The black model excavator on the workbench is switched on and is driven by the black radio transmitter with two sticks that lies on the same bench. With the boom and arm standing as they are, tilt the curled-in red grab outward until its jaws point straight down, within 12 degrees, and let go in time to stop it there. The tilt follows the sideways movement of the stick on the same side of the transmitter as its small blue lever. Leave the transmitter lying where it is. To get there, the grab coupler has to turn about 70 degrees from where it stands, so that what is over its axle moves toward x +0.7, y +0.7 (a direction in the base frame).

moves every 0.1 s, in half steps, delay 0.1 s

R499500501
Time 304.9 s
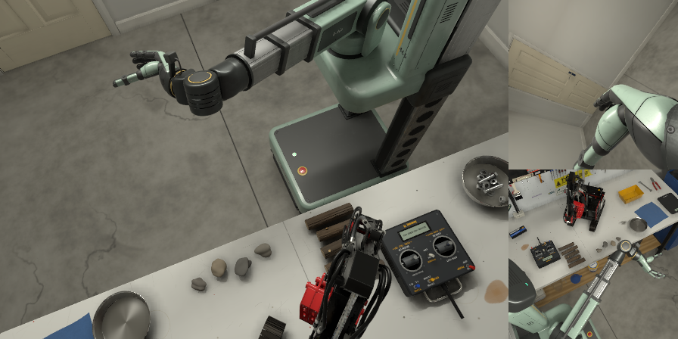C564 R409663391401511504507535593096t515488623i521606624m504606625r487607622e474659380

R504504496503496497500
R516512488507490496500
R532522476516480494500
R546532464523472493500
R553540455527464492500
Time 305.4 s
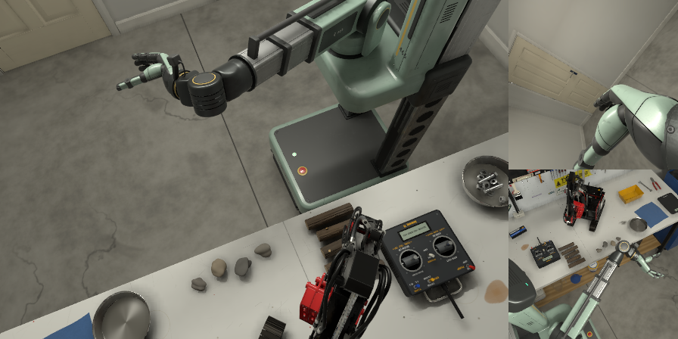C564 R412665389401513498502531595096t515488623i521606624m504606625r487607622e479662381

R558544445532460490500
R558546439533456492500
R560546435534454493500
R559546431534452496500
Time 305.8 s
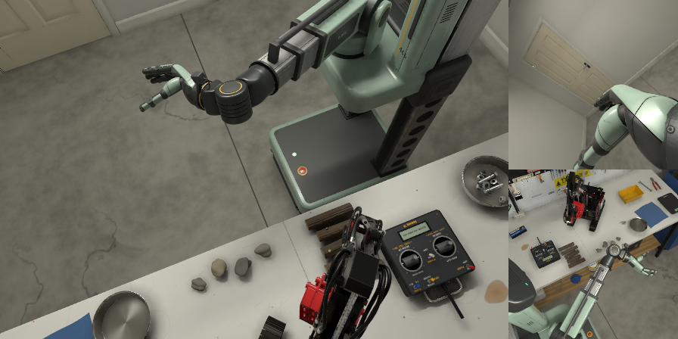C564 R421672380404519480483515597096t515488623i521606624m504606625r487607622e491669382

R558546429534452496500
R556544425533450498500
R555542424533450500500
R554540422531450502500
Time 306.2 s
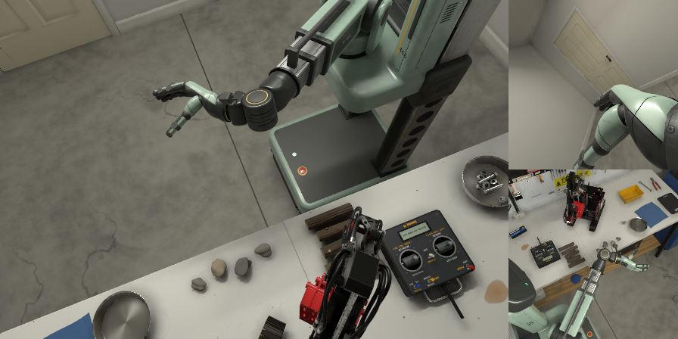C564 R430679369411526463462500592096t515488623i521606624m504606625r487607622e499675383

R555540421531450504500
R555538421529448506500
R557538419528448507500
R558536421526448509500
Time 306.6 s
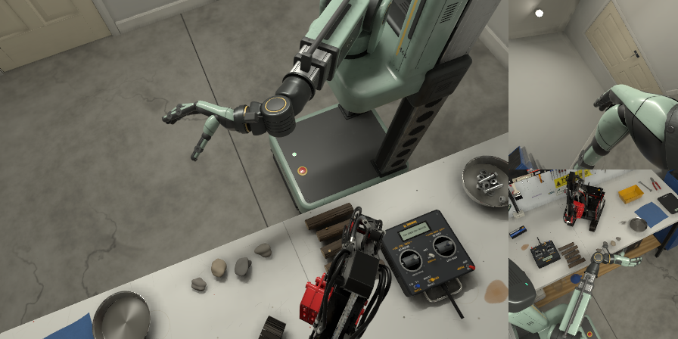C564 R439686356422532446439484578096t515488623i521606624m504606625r487607622e507681385

R560536420525448510500
R561534421523446511500
R564532421522446510500
R567532421521446511500
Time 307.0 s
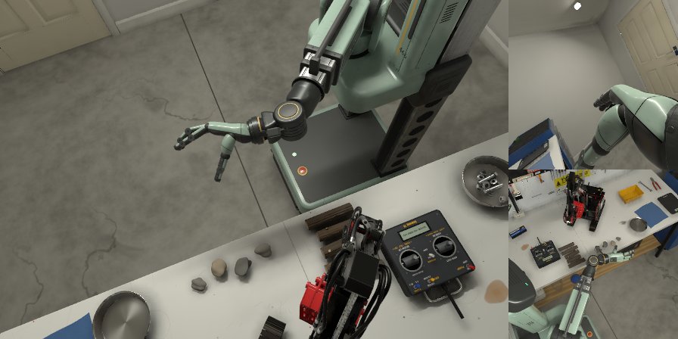C564 R449692343437537431422471555096t515488623i521606624m504606625r487607622e513686386

R569530424519446512500
R572530427518444514500
R575526430516444515500
R576524435513444515500
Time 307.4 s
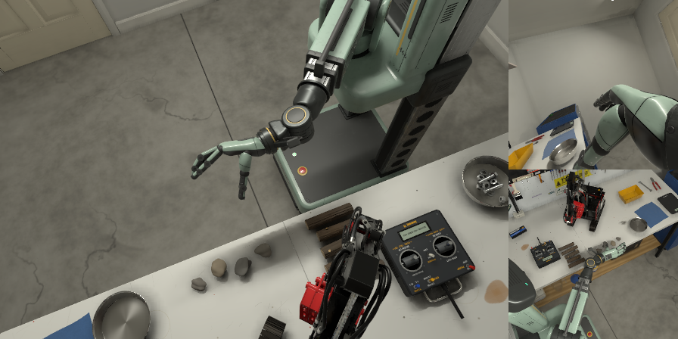C564 R461697330456541420413460528096t515488623i521606624m504606625r487607622e516691388

R578522438512444516500
R582520442511444515500
R585520448509444516500
R587518454509444516500
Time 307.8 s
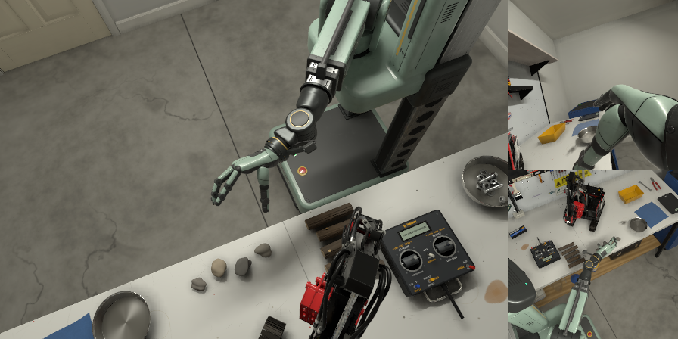C564 R474701320477545414413451498096t515488623i521606624m504606625r487607622e518694389

R591516458506442516500
R594512464506442516500
R597512470505442517500
R599510476503444519500
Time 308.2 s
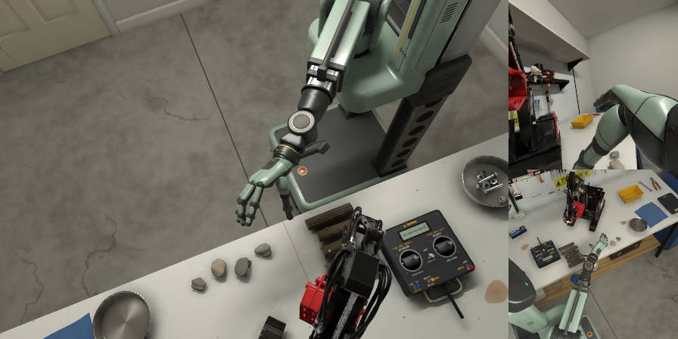C564 R489704312499548412422444471096t515488623i521606624m504606625r487607622e518696389

R602508481503444519500
R607506487500444518500
R609504493500444518500
R615504499502444520500
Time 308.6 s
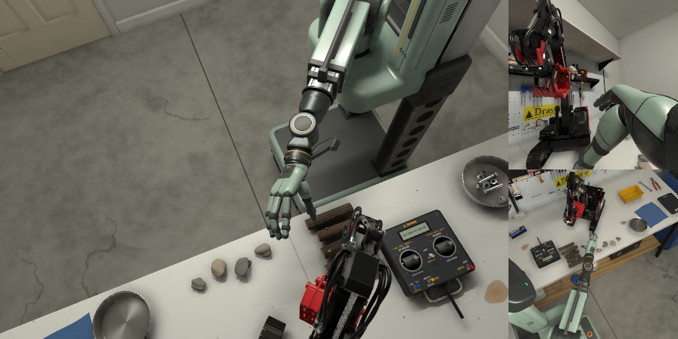C564 R506706309519551416440438449096t515488623i521606624m504606625r487607622e519698389

R616504503502444520500
R623504508502444523500
R625504511500444524500
R634504514500446527500
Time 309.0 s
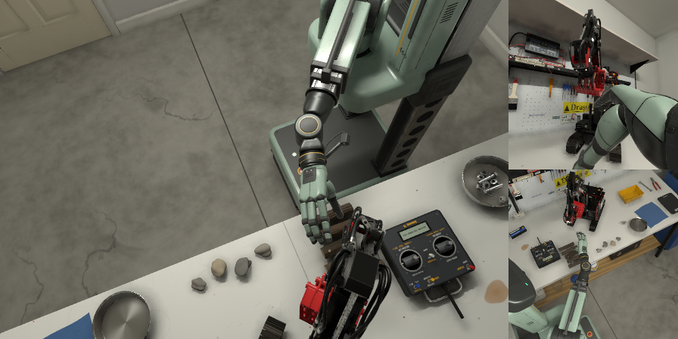C564 R525707309537555425465433434096t515488623i521606624m504606625r487607622e522698389

R638502516498448528500
R639502515497452530500
R635502513497456530500
R623500511496462528500
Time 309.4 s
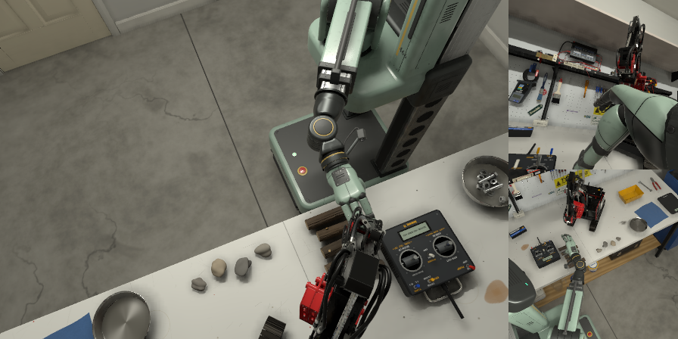C564 R547708312547561436494430429096t515488623i521606624m504606625r487607622e528697387

R607500509496470525500
R585498505496476520500
R564498502496484514500
R541496501497488508500
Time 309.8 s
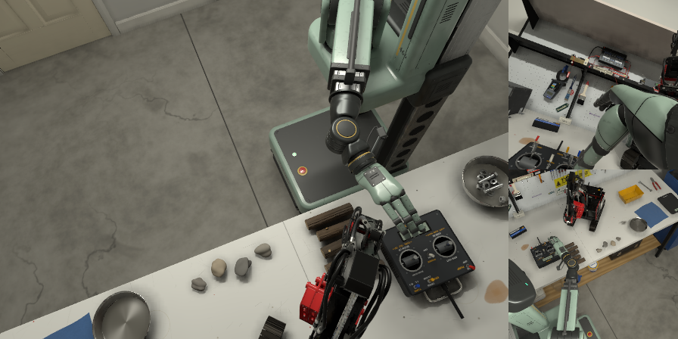C564 R565709313548567443517429431096t515488623i521606624m504606625r487607622e536695384

hold
hold
hold
R499498501
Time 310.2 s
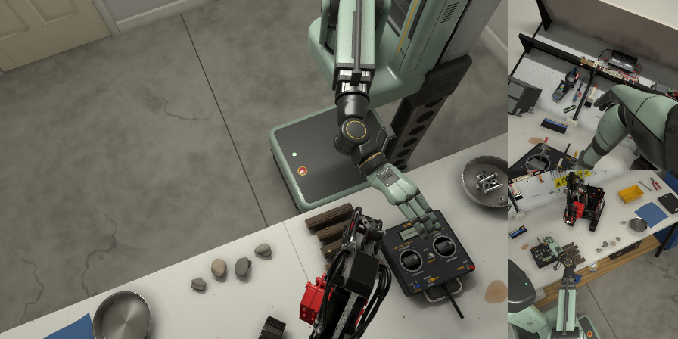C564 R571709313549568445523429433096t515488623i521606624m504606625r487607622e539694383

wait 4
R494496503
hold
hold
hold
R499500499
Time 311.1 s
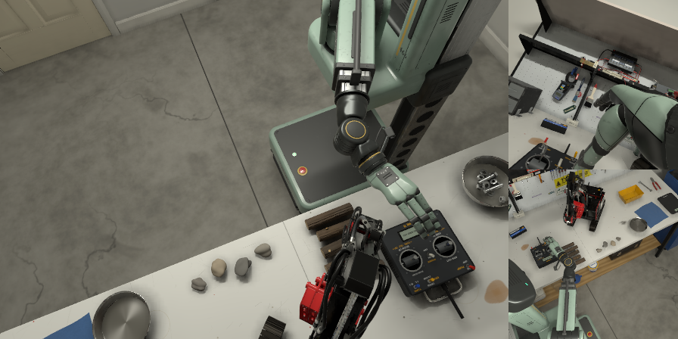C564 R570708313549568445523429433096t515488623i521606624m504606625r487607622e539694383

R505510482499502499500
R513524464496502498500
R523540439493502495500
R531554421490502495500
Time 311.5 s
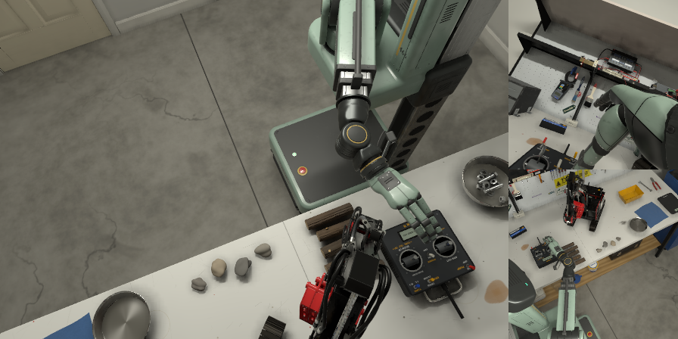C564 R572711310549567444523428434096t515488623i521606624m504606625r487607622e540695381

R533560411489502494500
R533560411488502492500
R527552422
R520544436493502495500
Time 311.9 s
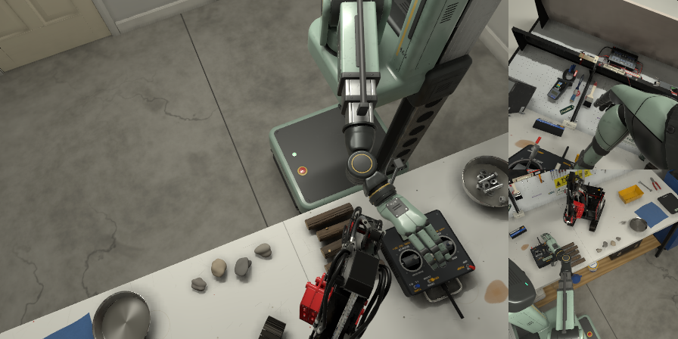C564 R577719297551562440519424438096t515488623i521606624m504606625r487607622e544705369

R512530454
R506520471
R494508481
R485502489
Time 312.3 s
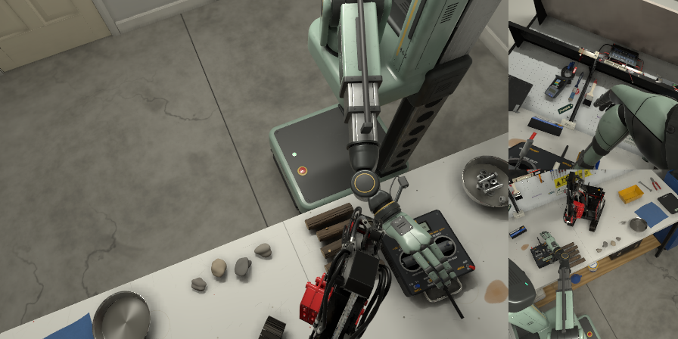C564 R580725289551560438518422440096t515488623i521606624m504606625r487607622e546712360

R478500490
R476498492
R478498493
R483498496
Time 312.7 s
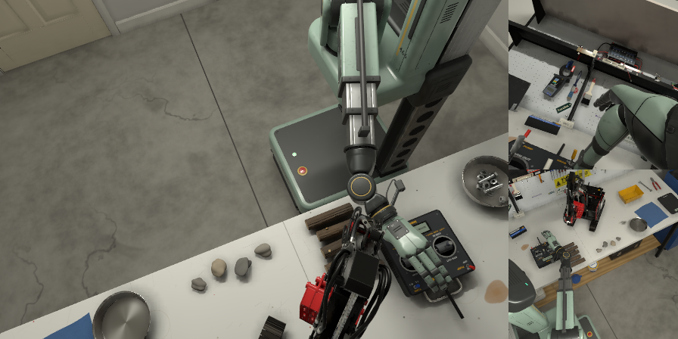C564 R577725287551560438518422440096t516488623i521606624m504606625r487607622e544712358

R487498498
hold
Rt498500500
hold
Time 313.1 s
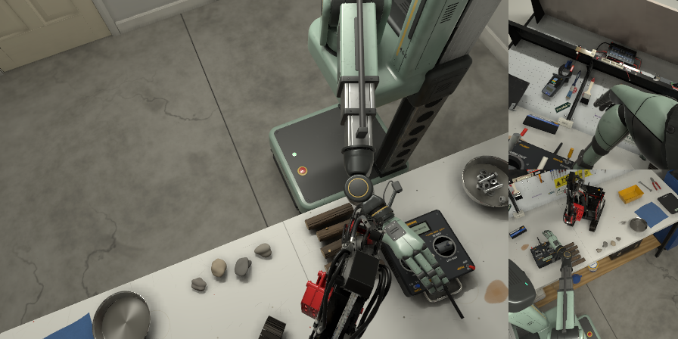C564 R576725287551560438518422440096t516488623i521606624m504606625r487607622e543712358

hold
hold
Rt497500500
hold
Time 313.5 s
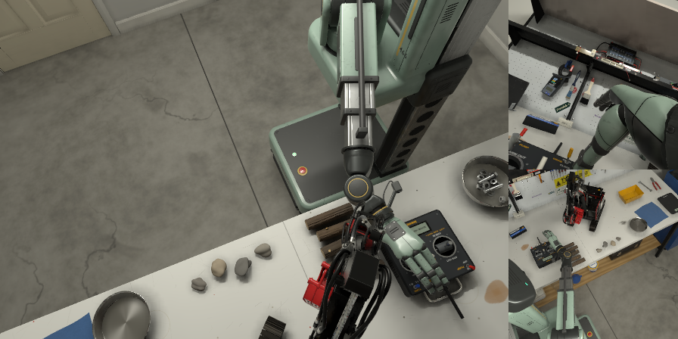C564 R575725287551560438518422440096t516488623i521606624m504606625r487607622e543712357

hold
hold
hold
hold
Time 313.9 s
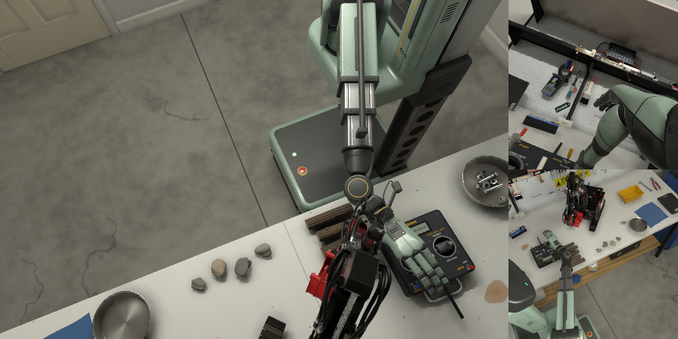C564 R575725287551560438518422440096t515488623i521606624m504606625r487607622e543712357

Rt498499500
hold
hold
hold
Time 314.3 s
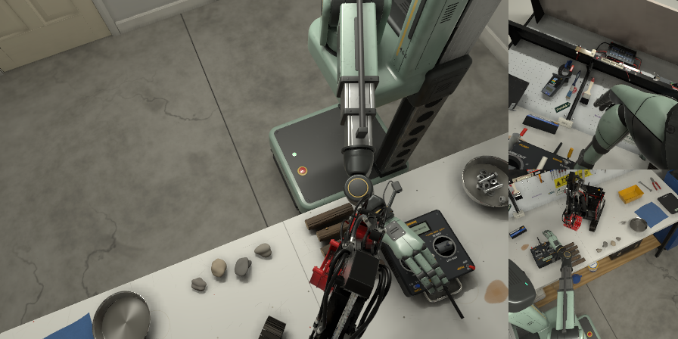C564 R575725287551560438518422440096t515488623i521606624m504606625r487607622e543712357

hold
hold
hold
hold
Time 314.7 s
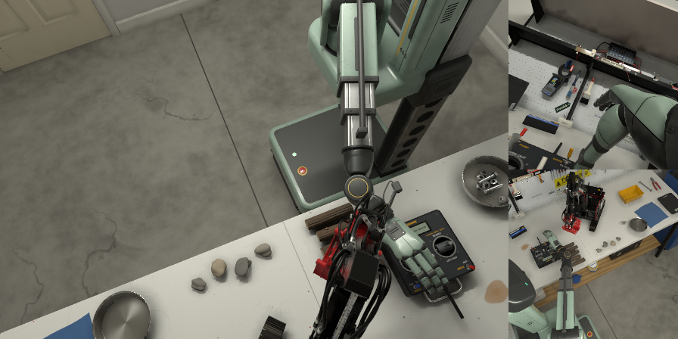C564 R575725287551560438518422440096t515488623i521606624m504606625r487607622e543712358

hold
hold
hold
R512496508
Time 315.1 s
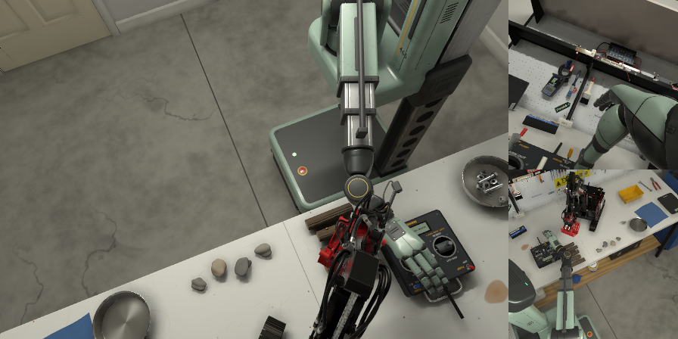C564 R575725287551560438518422440096t515488623i521606624m504606625r487607622e543712358

R526496514
R533488522t497499499
R530478530
R516458548501498501500t501500500
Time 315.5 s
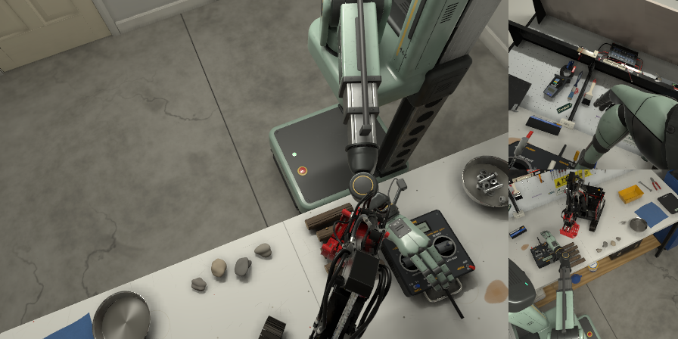C564 R579724289551560438518422440096t513487622i521606624m504606625r487607622e545712359

R505440568503498503500
R495428585507498505500
R491422592510498505500
R488428589510498505500
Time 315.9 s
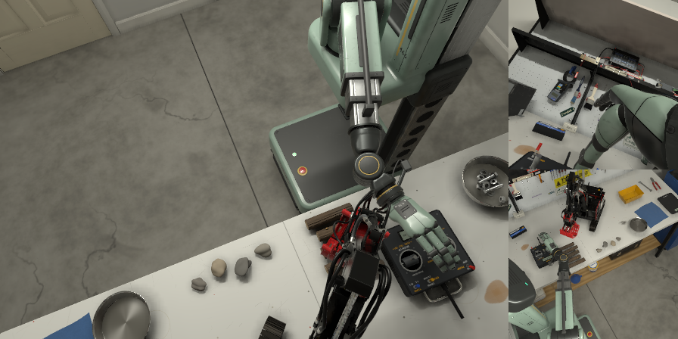C564 R580716299550562440520424438096t514487623i521606624m504606625r487607622e547705367

R489436580510498505500
R488450565508498503500
R490464546507498505500
R493478528
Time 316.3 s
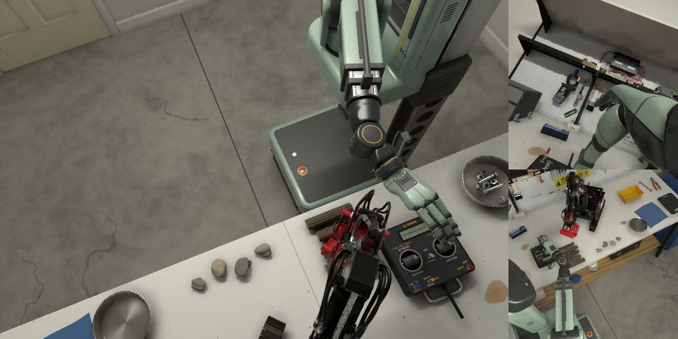C564 R579707311549566444522428434096t515487623i521606624m504606625r487607622e546694379

hold
hold
hold
hold
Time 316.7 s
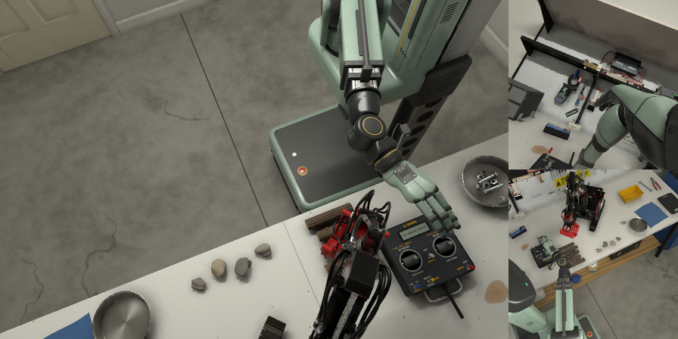C564 R579705313549568445524429434096t515487623i521606624m504606625r487607622e545691382

hold
hold
hold
hold
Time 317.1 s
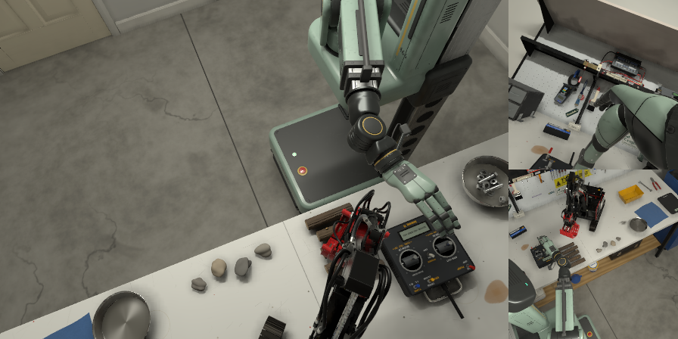C564 R579705313549568445524429434096t515487623i521606624m504606625r487607622e545691382

hold
hold
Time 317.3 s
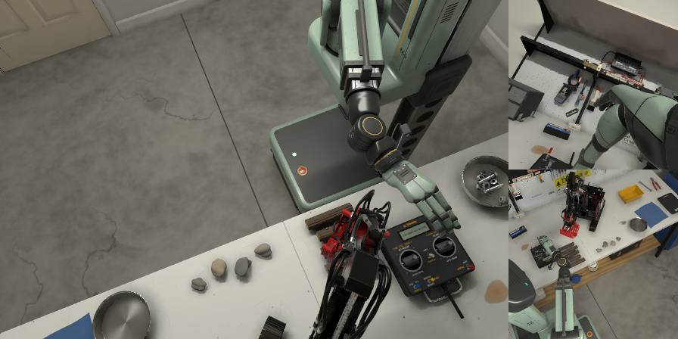C564 R579705313549568445524429434096t515487623i521606624m504606625r487607622e545691382

hold
hold
hold
hold
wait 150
done
